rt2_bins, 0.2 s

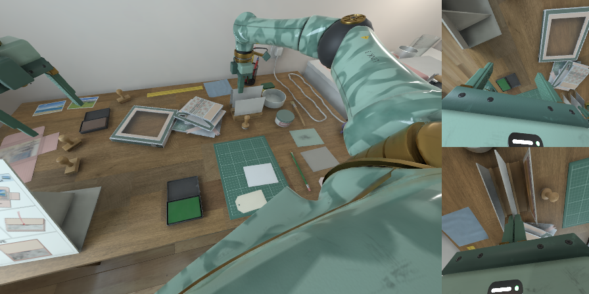R 592 -440 125, -5 2 -100, -92 39 6, 1. L 564 112 294, 0 -1 -100, 50 -87 1, 89. Base. Head -35 55. Camera 171 -42 508, 47 -33 -82, -57 -82 0

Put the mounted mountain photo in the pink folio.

0 128 129 159 128 127 129 254 128 128 128 128 128 128 48 128 128 128 128 128
